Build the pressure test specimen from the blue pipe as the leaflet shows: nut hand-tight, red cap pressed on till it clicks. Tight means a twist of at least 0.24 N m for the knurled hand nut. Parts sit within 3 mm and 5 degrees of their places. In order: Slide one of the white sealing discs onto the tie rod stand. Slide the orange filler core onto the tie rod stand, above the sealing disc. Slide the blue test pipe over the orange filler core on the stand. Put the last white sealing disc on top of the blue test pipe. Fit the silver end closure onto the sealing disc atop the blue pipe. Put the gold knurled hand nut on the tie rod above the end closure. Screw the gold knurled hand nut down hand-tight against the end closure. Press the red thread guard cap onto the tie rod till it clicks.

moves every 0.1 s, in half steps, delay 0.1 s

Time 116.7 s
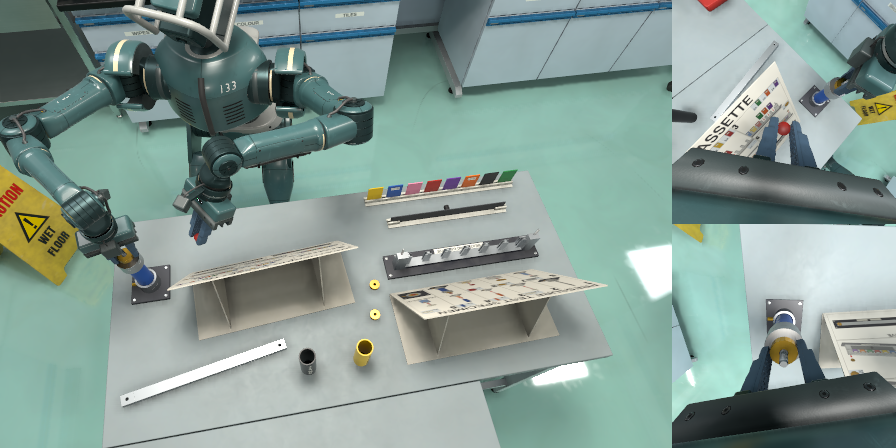C561 R384746362500600501592500539035e332701416 L433716360464587466432500573017e516685416

R500500500498602501500
R500500500498606501500e499486504
R500500500500608500500
R500500500500606500500
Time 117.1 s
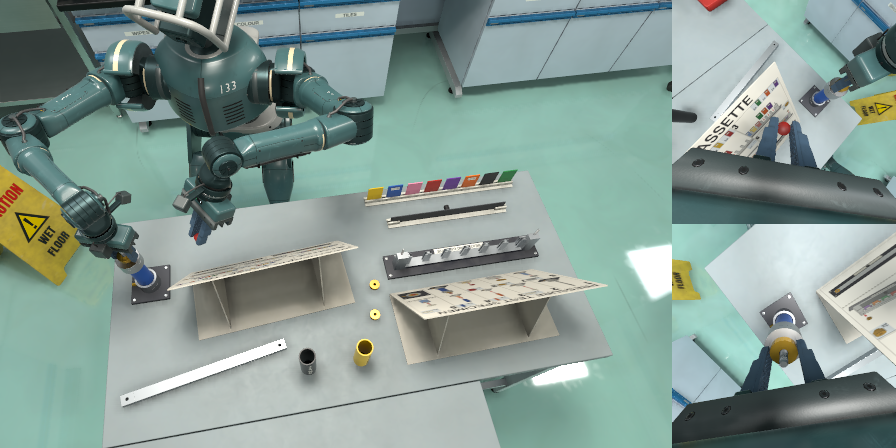C561 R383746362500600500597500474035e332700417 L433716360464587466432500573017e516685416

R500500500500606500500
R502500499498606501500
R502500499498606501500
R502500499500606500500e503486503
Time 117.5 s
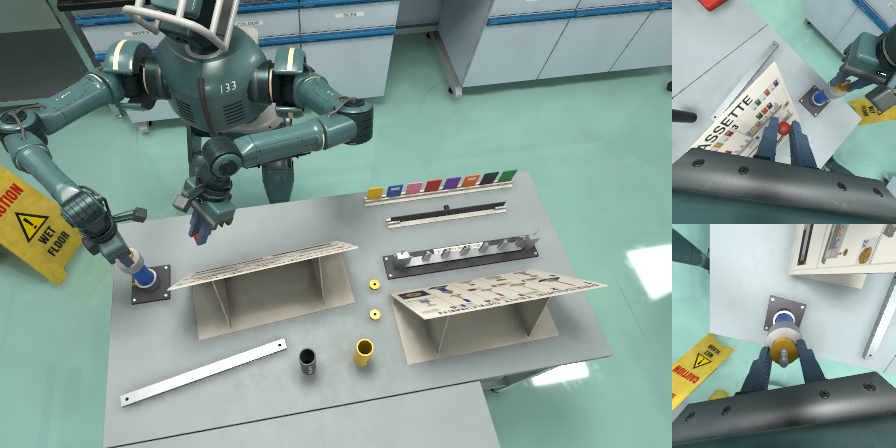C561 R383746362500600500552500415035e332698417 L433716360464587466432500573017e516685416

R502500499500606500500
R501500497498606501500
R501500497498608501500
R501500497498606501500
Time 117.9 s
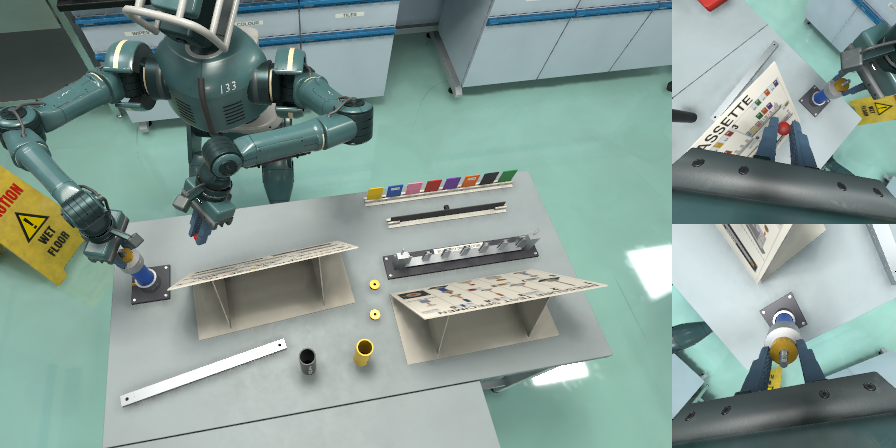C561 R383746363500600501478501402035e333696418 L433716360464587466432500573017e516685416

R501500497498608501500
R501500497498606501500
R501500497498606501500e505482503
R501502497498606501500
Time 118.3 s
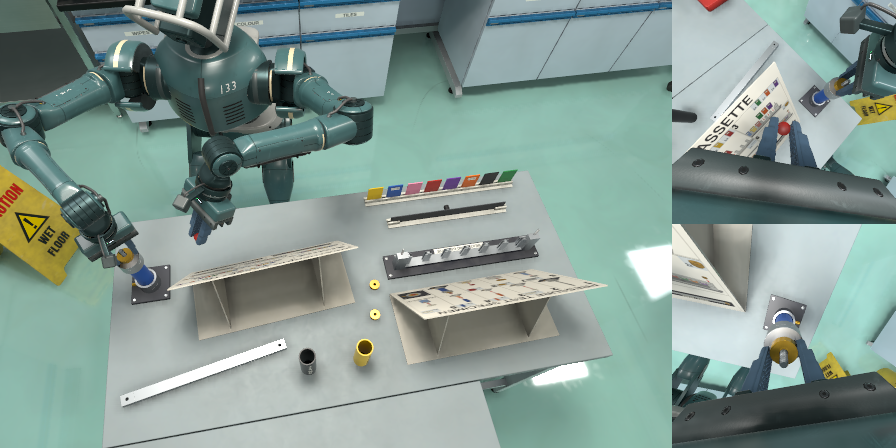C561 R383746363500600501417501445035e333694418 L433716360464587466432500573017e516685416

R501502497499608503500
R501502496499606503500
R501502496499608503500
R499502496499606503500
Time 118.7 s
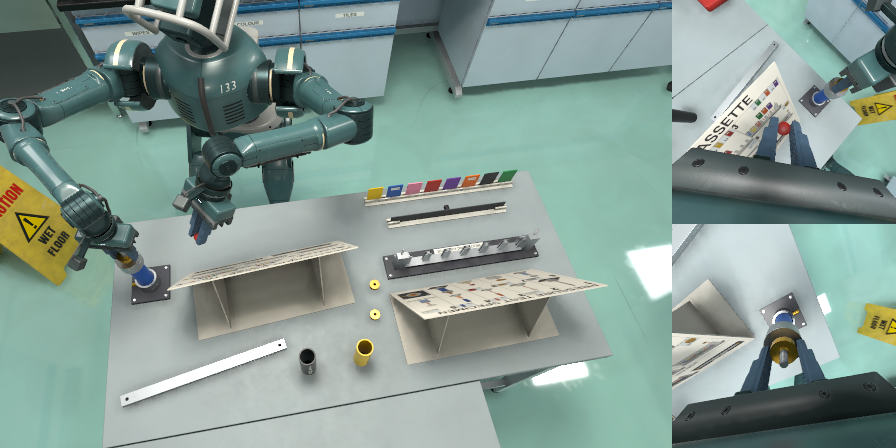C561 R384746363501600501402500519035e333691419 L433716360464587466432500573017e516685416

R499502496499606503500e508482504
R499502498499598503500
R499502498499564503500
R499502498500528500500
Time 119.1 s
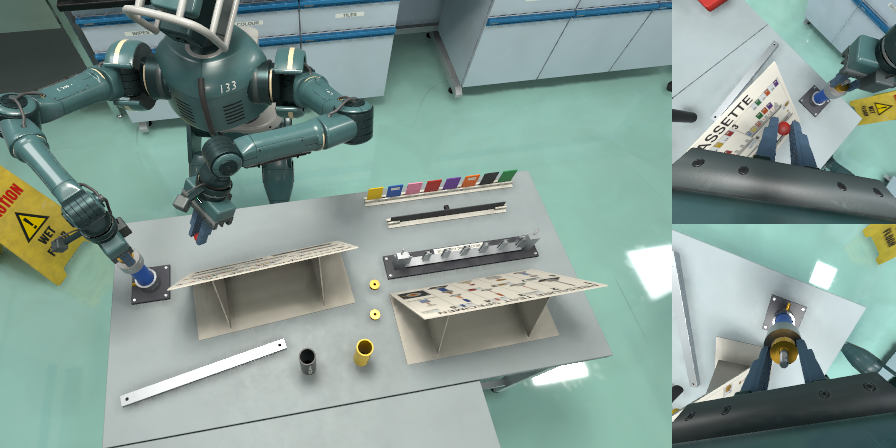C561 R384746362500600500440500580036e334688420 L433716360464587466432500573017e516685416

hold
hold
R502500499500522500500
R502500499500540500500
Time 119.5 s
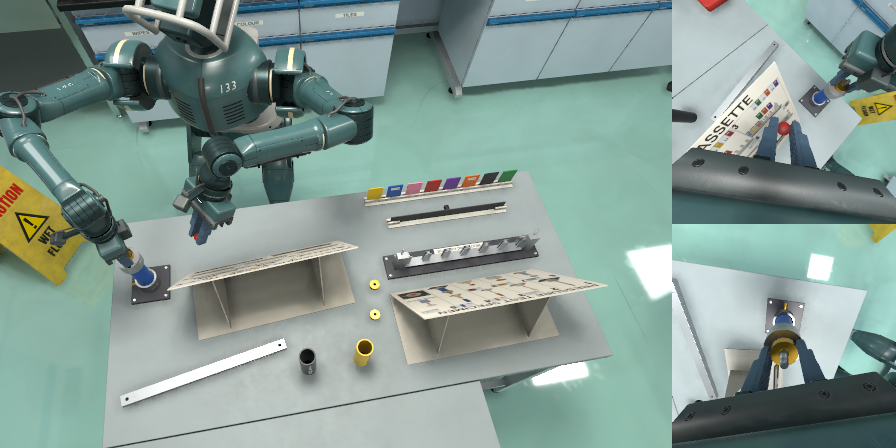C561 R383746362500600500450500586035e335688420 L433716360464587466432500573017e516685416

R502500499500530500500
R499500498500514500500
hold
hold
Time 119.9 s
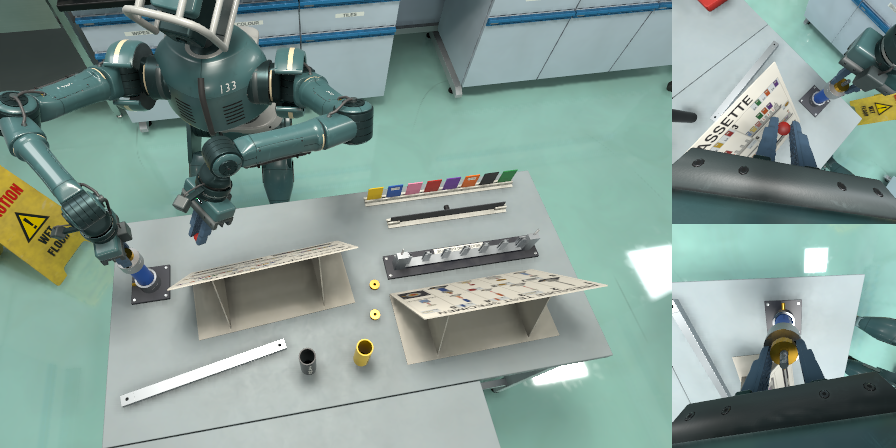C561 R383746363500600500466500594035e335687420 L433716360464587466432500573017e516685416

R501500497500502500519
hold
R500500500
hold
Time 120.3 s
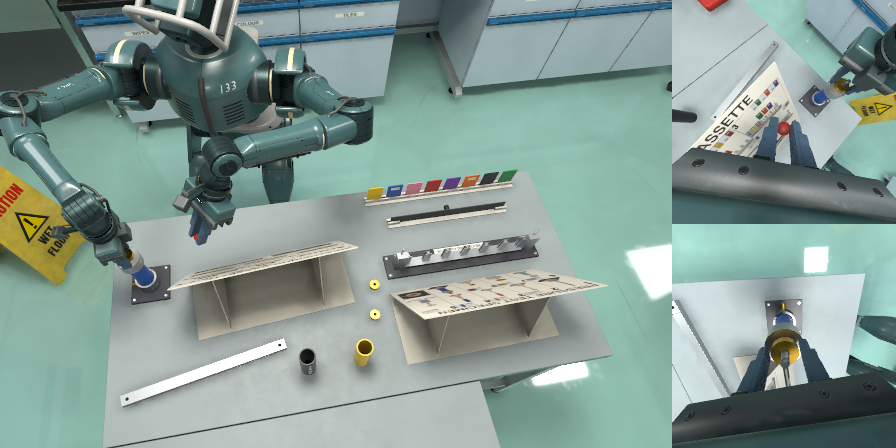C561 R384746362500600500467500594046e335687420 L433716360464587466432500573017e516685416

R498498501 L496500501
R500482500 L482506502
R498462501 L462514506
R484446501 L440520509
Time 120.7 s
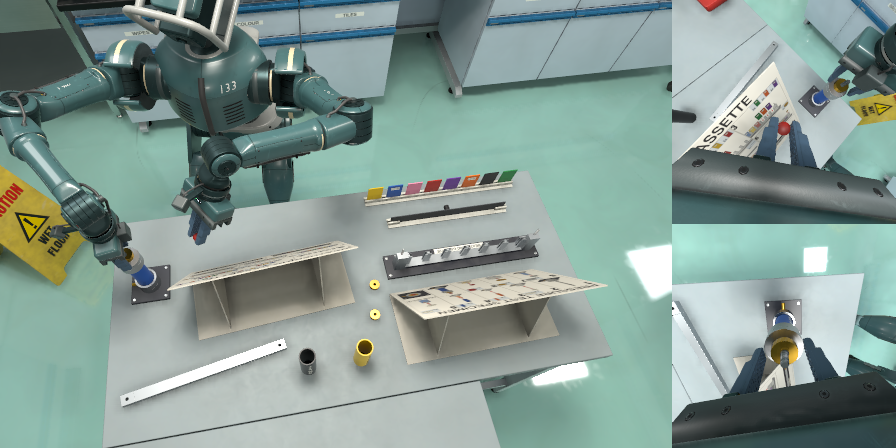C561 R383745362500600500467500594054e335687420 L432717360464587466432500573017e516684415

R463444504 L423526510
R435460507 L413528511
R412482508 L408530513
R402494509 L408530513
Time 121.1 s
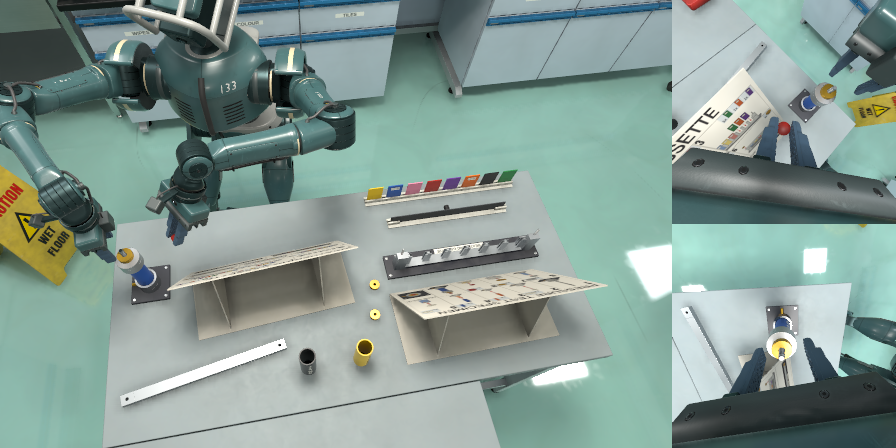C561 R376734363500600500467500594054e331684424 L417722362464587466432500573017e505684411

R403496511e449504538 L408530515
R411494510 L416528513
R418494508 L424526512
R439498505 L442520508
